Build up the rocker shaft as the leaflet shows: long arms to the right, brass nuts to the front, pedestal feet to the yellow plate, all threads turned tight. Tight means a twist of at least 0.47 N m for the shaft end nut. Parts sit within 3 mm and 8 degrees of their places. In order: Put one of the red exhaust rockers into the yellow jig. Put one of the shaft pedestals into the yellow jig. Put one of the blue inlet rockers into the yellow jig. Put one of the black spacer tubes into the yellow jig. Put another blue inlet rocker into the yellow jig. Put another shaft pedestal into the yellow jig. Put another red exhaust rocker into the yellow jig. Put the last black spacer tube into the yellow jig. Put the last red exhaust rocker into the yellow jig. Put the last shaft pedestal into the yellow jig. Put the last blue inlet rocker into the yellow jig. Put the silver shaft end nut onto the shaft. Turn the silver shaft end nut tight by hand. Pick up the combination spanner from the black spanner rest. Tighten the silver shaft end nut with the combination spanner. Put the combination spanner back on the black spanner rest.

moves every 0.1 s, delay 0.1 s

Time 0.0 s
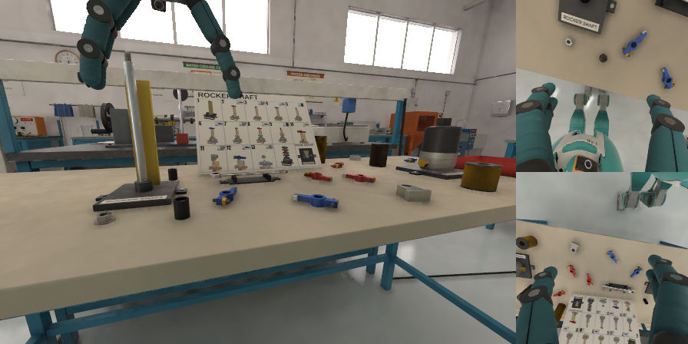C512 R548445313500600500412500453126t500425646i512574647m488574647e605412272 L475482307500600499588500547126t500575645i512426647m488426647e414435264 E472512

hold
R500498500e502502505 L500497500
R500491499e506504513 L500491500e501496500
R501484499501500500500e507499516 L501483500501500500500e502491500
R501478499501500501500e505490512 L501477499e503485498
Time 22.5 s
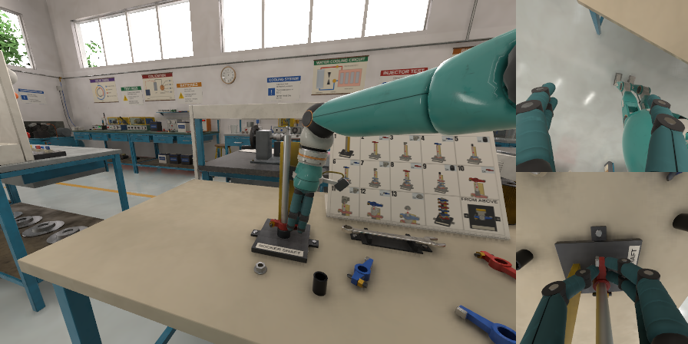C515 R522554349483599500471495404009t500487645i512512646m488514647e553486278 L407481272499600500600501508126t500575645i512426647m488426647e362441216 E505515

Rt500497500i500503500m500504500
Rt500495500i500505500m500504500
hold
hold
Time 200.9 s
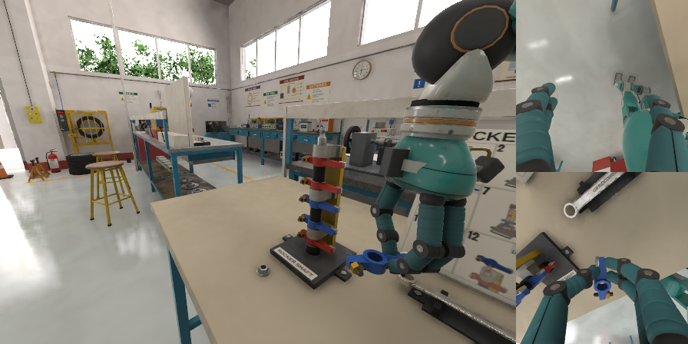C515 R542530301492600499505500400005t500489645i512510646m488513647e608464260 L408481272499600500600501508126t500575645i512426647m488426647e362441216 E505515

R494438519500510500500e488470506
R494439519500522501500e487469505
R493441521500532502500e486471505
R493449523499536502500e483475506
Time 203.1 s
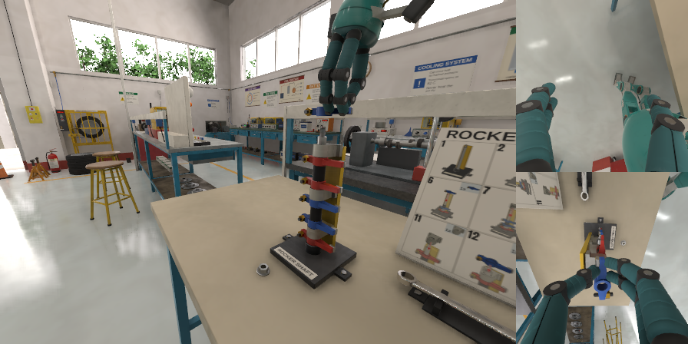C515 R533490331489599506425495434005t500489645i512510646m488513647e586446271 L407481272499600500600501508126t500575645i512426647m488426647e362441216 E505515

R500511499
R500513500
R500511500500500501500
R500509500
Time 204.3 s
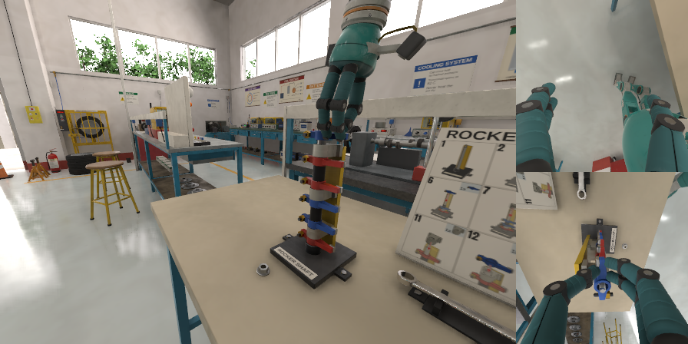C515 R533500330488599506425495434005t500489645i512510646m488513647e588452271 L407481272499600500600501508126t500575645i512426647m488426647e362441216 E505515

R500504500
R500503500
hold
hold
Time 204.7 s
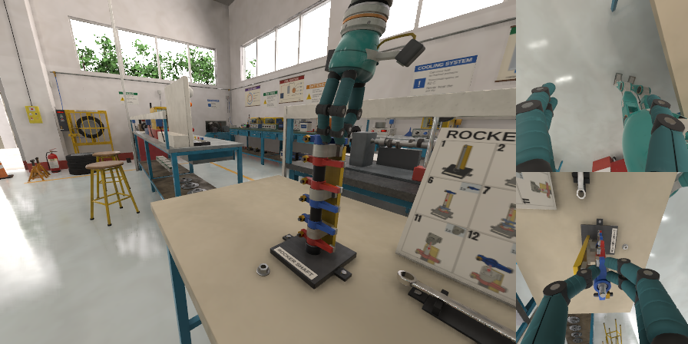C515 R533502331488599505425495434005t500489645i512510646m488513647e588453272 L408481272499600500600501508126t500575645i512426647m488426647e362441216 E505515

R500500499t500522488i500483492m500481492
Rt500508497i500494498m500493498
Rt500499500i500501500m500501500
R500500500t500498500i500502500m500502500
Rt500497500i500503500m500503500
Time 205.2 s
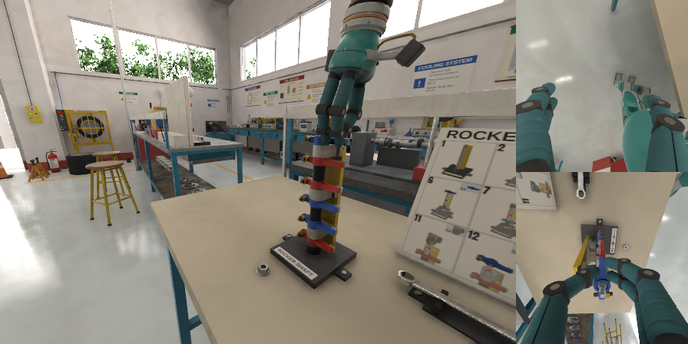C515 R533502330488599506425495434009t500487646i512512647m488514647e588453271 L407481272499600500600501508126t500575645i512426647m488426647e362441216 E505515

Rt500497499i500504499m500504499
Rt500495500i500505500m500504500
Rm500502499
Rm500501500
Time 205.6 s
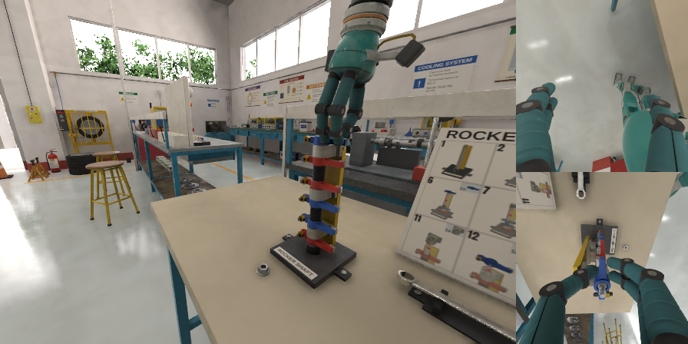C515 R533502330488599506425495434017t500483645i512516646m488518647e588453272 L407481272499600500600501508126t500575645i512426647m488426647e362441216 E505515

hold
hold
hold
R501494499t500494500i500505500m500505500
R502488499
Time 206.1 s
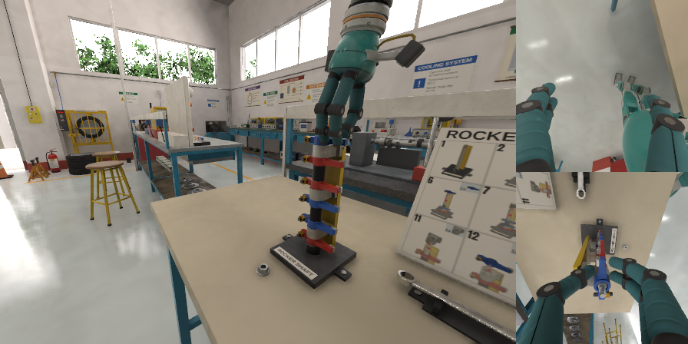C515 R533501330488599505425495434021t500480646i512518646m488519647e588452271 L408481272499600500600501508126t500575645i512426647m488426647e362441216 E505515

R503485498
R505485495499499499500
R508485491499497499500
R510485488500496499500
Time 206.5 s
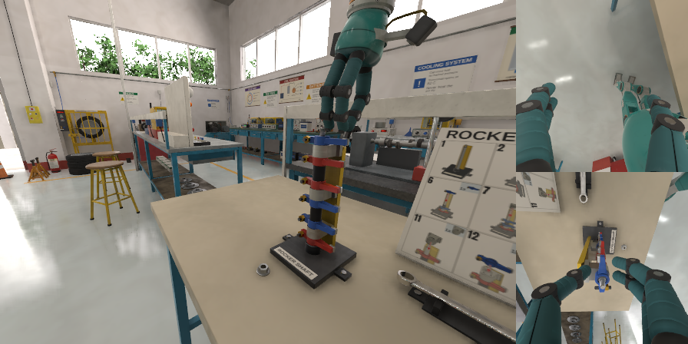C515 R535494328489599505426495433030t500476646i512522646m488523647e590449270 L407481272500600500600501508126t500575645i512426647m488426647e362441216 E505515

R507490490500497500500
R502496494500498500500
R497500495
R492502495500498499500
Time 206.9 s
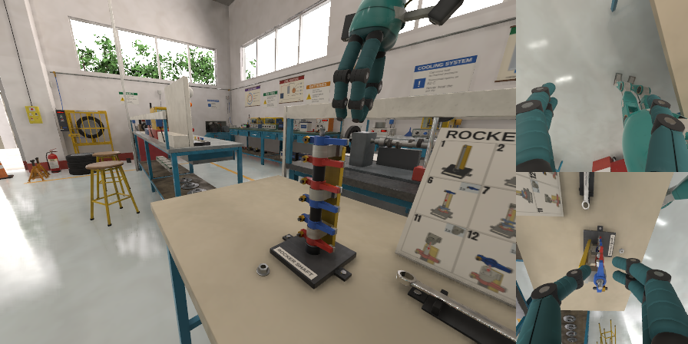C515 R537492325489599505428495430030t500476645i512522646m488523647e592448268 L407481272499600500600501508126t500575645i512426647m488426647e362441216 E505515

R479508492500493499500
R465516489500488498500e482503510
R456522490500484497500e473505513
R452525491500482497500e467509515
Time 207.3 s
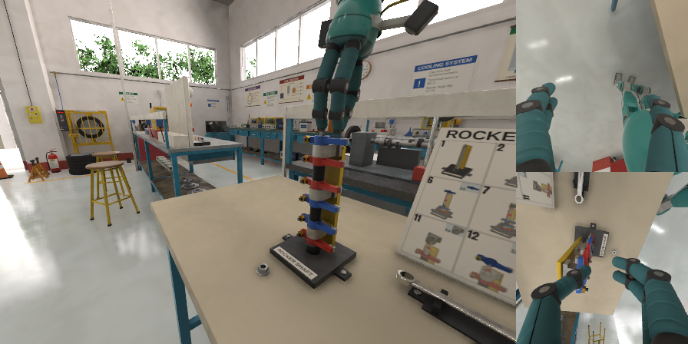C515 R526497321491600503438497422030t500476646i512522646m488523647e588449271 L408481272499600500600501508126t500575645i512426647m488426647e362441216 E505515

R456528493499481498500e467513514
R462533496499481498500
R470535499500482498500
R476538500500482498500
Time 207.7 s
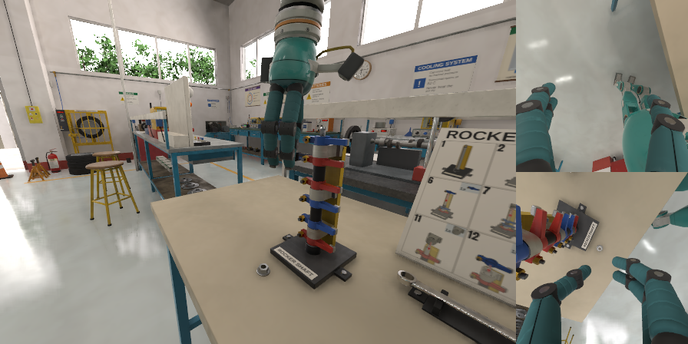C515 R507512319495600500465498406030t500476645i512523646m488523647e571457278 L408481272499600500600501508126t500575645i512426647m488426647e362441216 E505515

R482541503499483498500
R488544505499483498500
R494549507499483498500e484525503
R498554508499483498500e484527502
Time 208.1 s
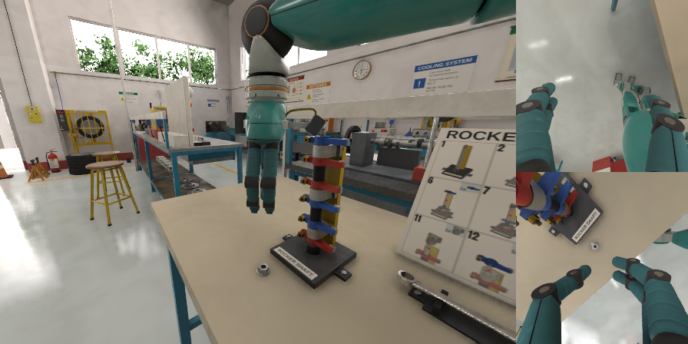C515 R501531321498600497491497400030t500476645i512523646m488523647e562467280 L407481272499600500600501508126t500575645i512426647m488426647e362441216 E505515

R499549508499486499500e486527500
R499538507500490500500
R500526505500494499500
R500516502500497499500
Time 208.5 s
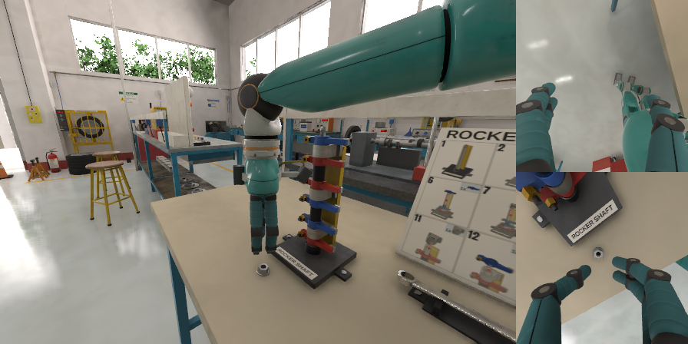C515 R501549324501600496507496400030t500476645i512523646m488523647e557477280 L407481272499600500600501508126t500575645i512426647m488426647e362441216 E505515

R500507501
hold
hold
hold
R501504501
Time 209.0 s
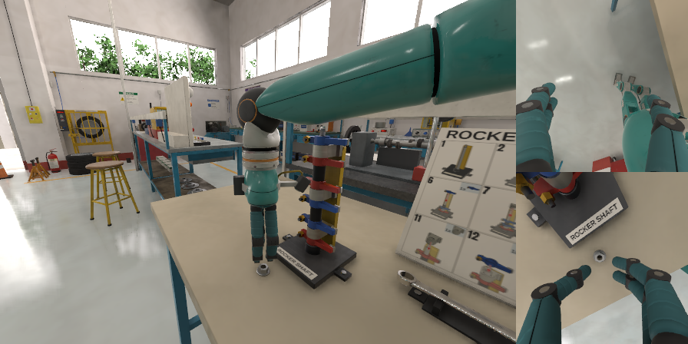C515 R501551324501600496508496400030t500476645i512523646m488523647e556478280 L407481272499600500600501508126t500575645i512426647m488426647e362441216 E505515

R501510501500501500500
R502516501500503501500
R502518501500504501500
R501518500
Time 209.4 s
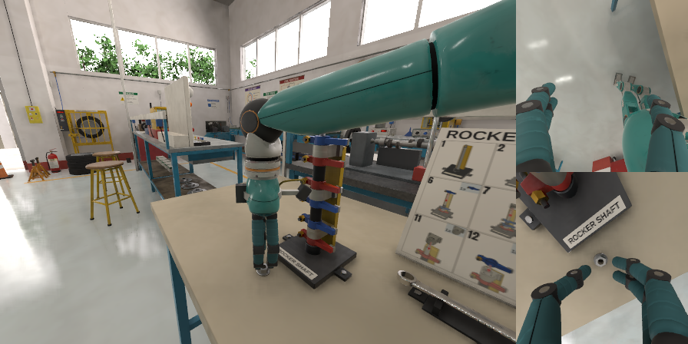C515 R502557325500600496504496400030t500476645i512523646m488523647e556482279 L408481272499600500600501508126t500575645i512426647m488426647e362441216 E505515

R500515500
R500510500
R500506500
hold
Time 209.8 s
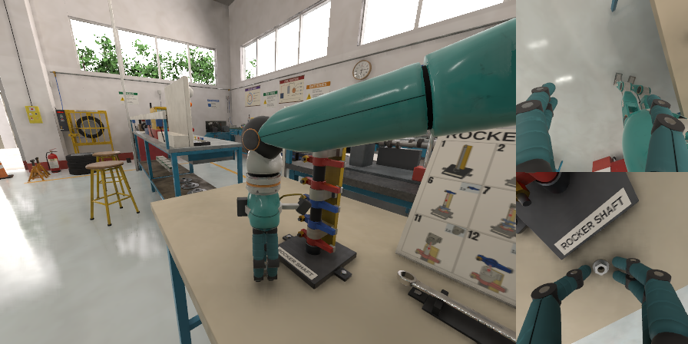C515 R502562325500600496504496400030t500476645i512523646m488523647e555485279 L408481272499600500600501508126t500575645i512426647m488426647e362441216 E505515

hold
R500501500
hold
R501500500
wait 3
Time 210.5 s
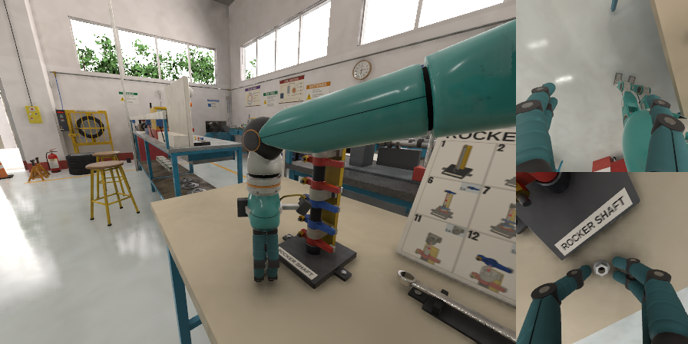C515 R502562325500600496504496400030t500476645i512523646m488523647e555485279 L408481272499600500600501508126t500575645i512426647m488426647e362441216 E505515

Rt500504500i500496500m500495500
hold
Rt500505500i500496500m500495500
Rt500504500i500496500m500495500
Rt500504500i500496500m500495500
Rt500504500i500496500m500495500
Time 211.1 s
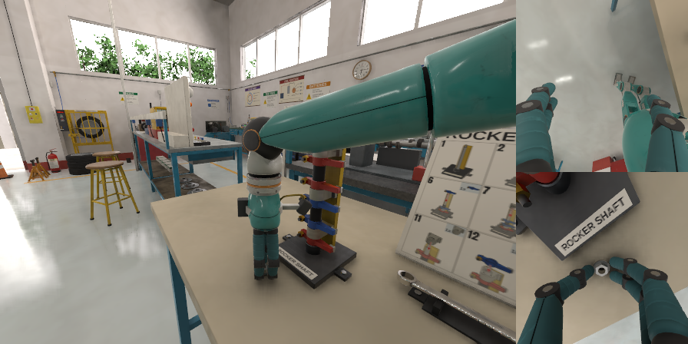C515 R502562325500600496504496400019t500481645i512518646m488517647e555485279 L408481272499600500600501508126t500575645i512426647m488426647e362441216 E505515

Rt500504500i500496500m500495500
Rt500504500i500496500m500495500
Rt500504500i500496500m500494500
Rt500499500i500495500m500499499
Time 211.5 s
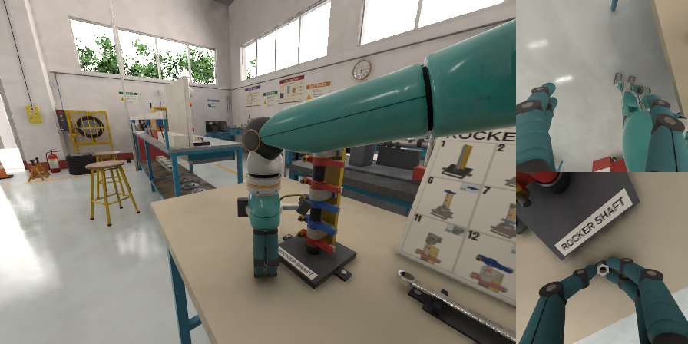C515 R502562325500600496504496400011t500485646i512513647m488513648e555485279 L407481272499600500600501508126t500575645i512426647m488426647e362441216 E505515

R500501501t500502499i500499499m500497498
Rt500506497i500497498m500495497
Rt500508498i500496498m500494498
Rt500506498
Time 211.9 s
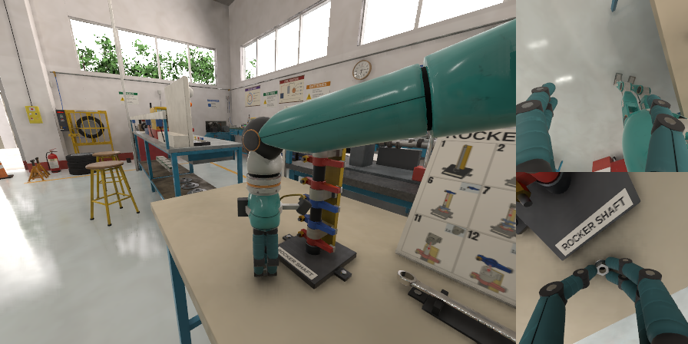C515 R502562325500600496504496400010t500485645i512513646m488513647e555485279 L407481272499600500600501508126t500575645i512426647m488426647e362441216 E505515

Ri500496499
R500500500t500506497i500495498
R500495500m500493497
R499488499t500507497
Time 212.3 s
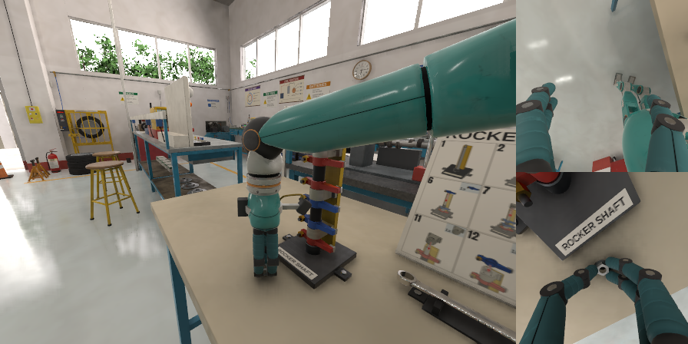C515 R502561325500600496504496400010t500486645i512513647m488513647e555485279 L408481272499600500600501508126t500575645i512426647m488426647e362441216 E505515

R498479498501500500500i500494498m500492497
R496472495i500495498m500493497e505480503
R492462490
R489453485500501499500
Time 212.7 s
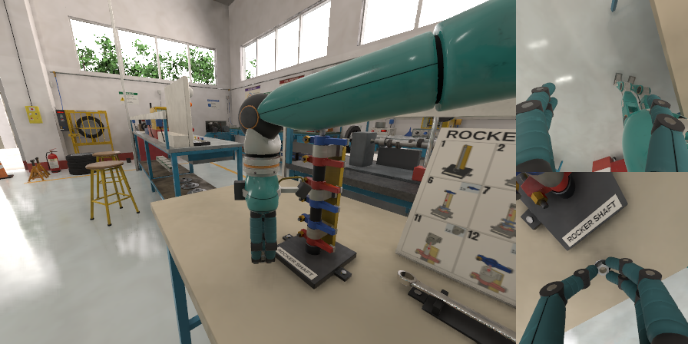C515 R500549323500600497504497400010t500486645i512513647m488513647e557477280 L407481272499600500600501508126t500575645i512426647m488426647e362441216 E505515

R487450483
R487450483
R490454485e499472500
R494457489499501500500e500473499
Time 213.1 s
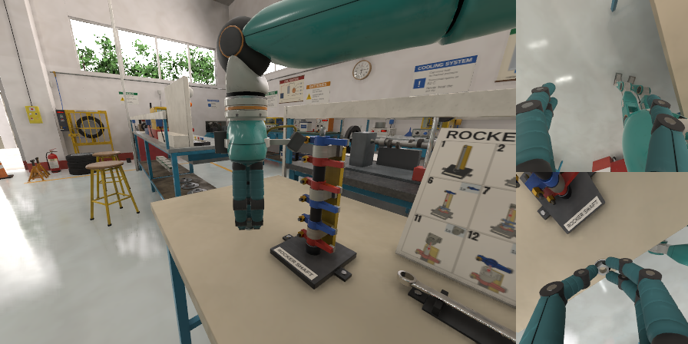C515 R495527315501600497503497400010t500486645i512513647m488513647e558465280 L407481272500600500600501508126t500575645i512426647m488426647e362441216 E505515

R500460494
R505463499
R511466504500500499500
R516471508
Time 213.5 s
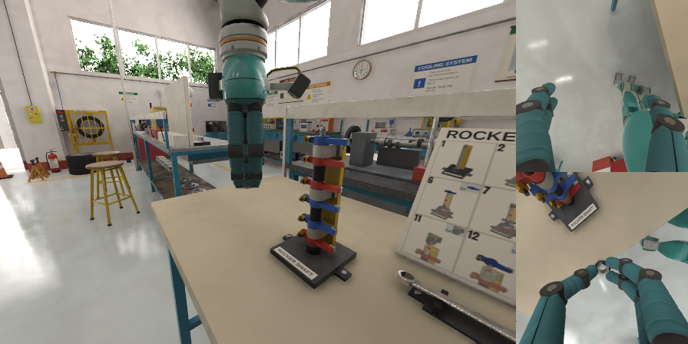C515 R497511314501600497503497400010t500486645i512513647m488513647e560456279 L407481272500600500600501508126t500575645i512426647m488426647e362441216 E505515

R522473514500501499500
R528474519
R534475523
R538477526e511488496
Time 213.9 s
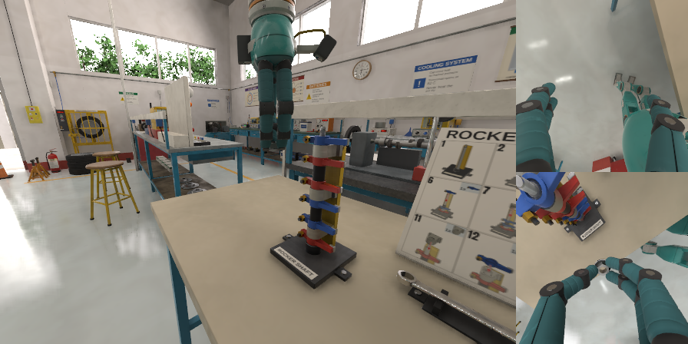C515 R508499322502600497502497400010t500486645i512513647m488513647e565451278 L407481272500600500600501508126t500575645i512426647m488426647e362441216 E505515

R541480528500501499500e508489496
R541481528e504491497
R534486524e501495499
R525491518
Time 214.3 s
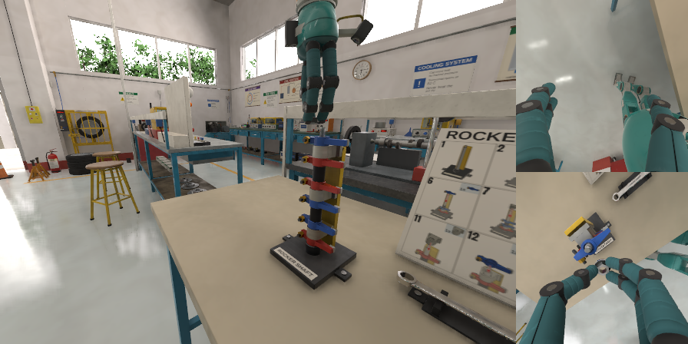C515 R525491333502600497501497400010t500486645i512513647m488513647e567447276 L408481272499600500600501508126t500575645i512426647m488426647e362441216 E505515

R513497509
R504499503
hold
R500503500
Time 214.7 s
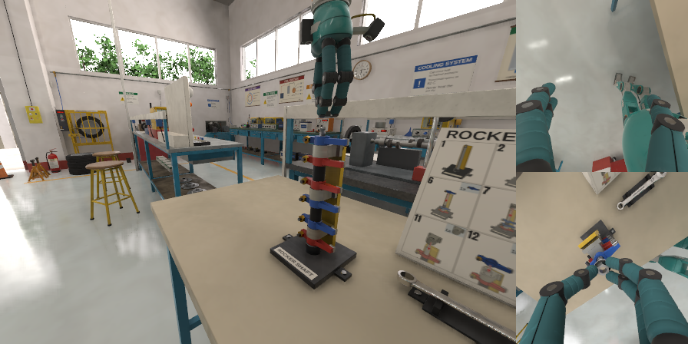C515 R529490336502600497501497400010t500486645i512513647m488513647e567447277 L407481272499600500600501508126t500575645i512426647m488426647e362441216 E505515

R500504500
R500503500
R500502500
hold
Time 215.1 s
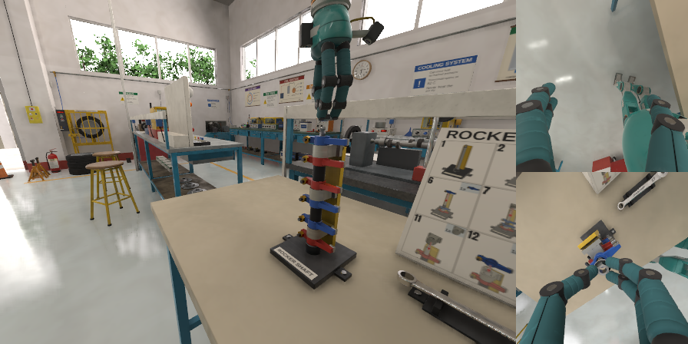C515 R529491336502600497501497400010t500486645i512513647m488513647e567448277 L407481272499600500600501508126t500575645i512426647m488426647e362441216 E505515

R500500500
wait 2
R499502501498502501500
R498504502497504501500
R499505501
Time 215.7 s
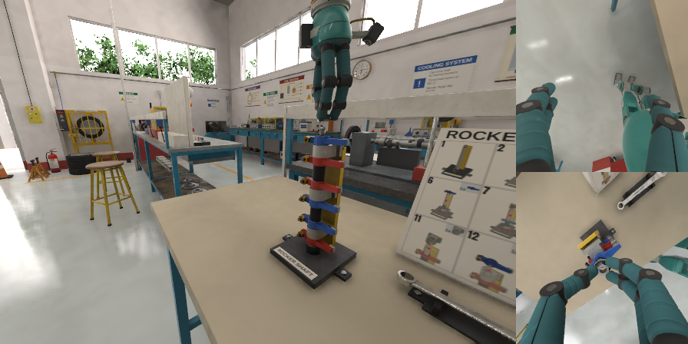C515 R528492336501600495499495400010t500486645i512513647m488513647e565449277 L408481272499600500600501508126t500575645i512426647m488426647e362441216 E505515

R500503500499501500500
R500502500
hold
hold
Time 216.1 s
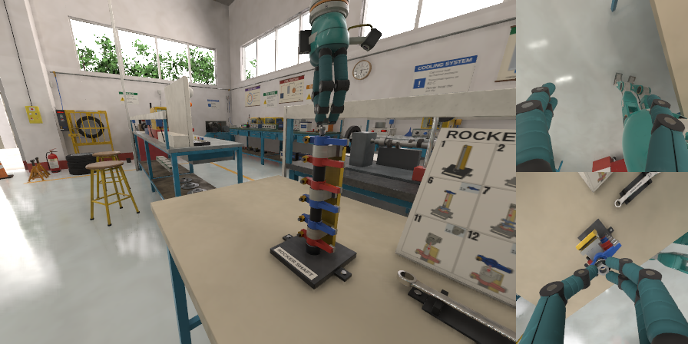C515 R528493336501600494497494400010t500486645i512513647m488513647e565449277 L408481272499600500600501508126t500575645i512426647m488426647e362441216 E505515

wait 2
R500500500
R500501501
R500502501
R500502500
R500502500
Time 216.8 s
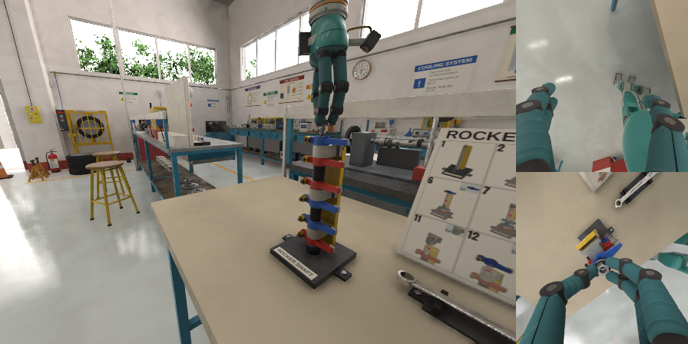C515 R528494336501600494498494400010t500486645i512513647m488513647e565450277 L407481272499600500600501508126t500575645i512426647m488426647e362441216 E505515

R500503500
R500504500
R500504500
R500504500
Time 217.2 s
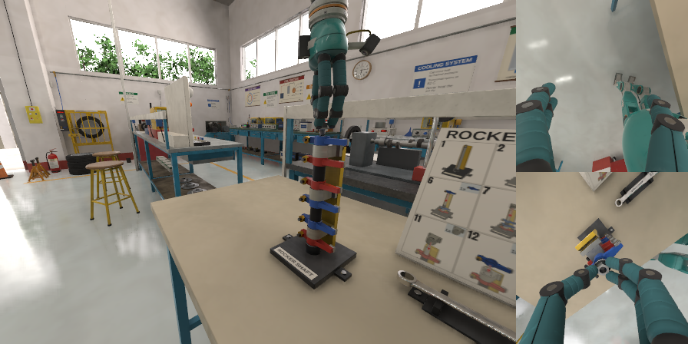C515 R528495336501600494498494400010t500486645i512513647m488513647e565450277 L407481272499600500600501508126t500575645i512426647m488426647e362441216 E505515

R501504500
R501503500
hold
hold
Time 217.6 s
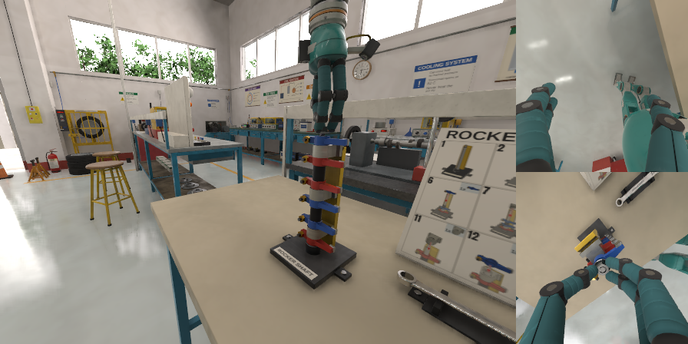C515 R528497337501600494498494400010t500486645i512513646m488512647e566451278 L407481272500600500600501508126t500575645i512426647m488426647e362441216 E505515

R500501500500522500500
R500501500501545500500
R500501500501553500500
R500500500501554500500e509497498
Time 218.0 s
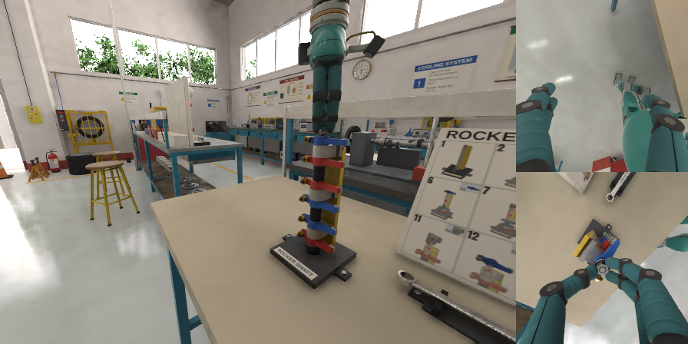C515 R528497337498600494456494410010t500486645i512513646m488512647e567452277 L407481272499600500600501508126t500575645i512426647m488426647e362441216 E505515

R500500500501554500500
R500500500501554500500
R500500500500554501500e510496497
R500500500500555501500
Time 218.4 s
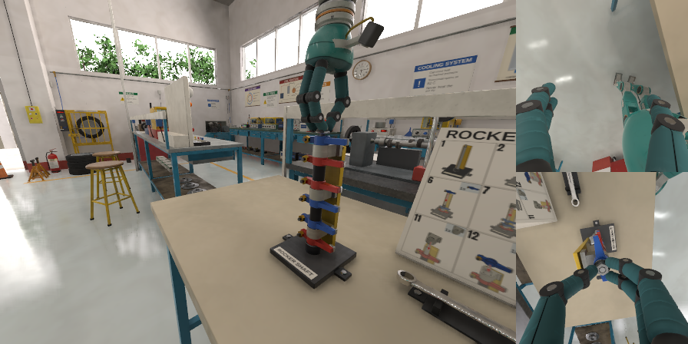C515 R528497336495600497408494460010t500485645i512513646m488512647e571451277 L408481272499600500600501508126t500575645i512426647m488426647e362441216 E505515

R499500500501555500500
R499500500501554500500
R499500501500554500500e503493496
R499500501500554500500
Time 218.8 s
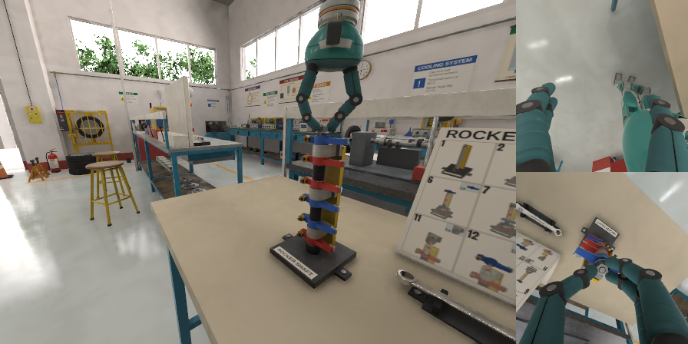C515 R528497336494600502413494549010t500485645i512513646m488512646e575448275 L407480272499600500600501508126t500575645i512426647m488426647e362441216 E505515

R499500501501554500500
R499500501501555501500
R500500501500554501500e498492498
R499500501500554500500
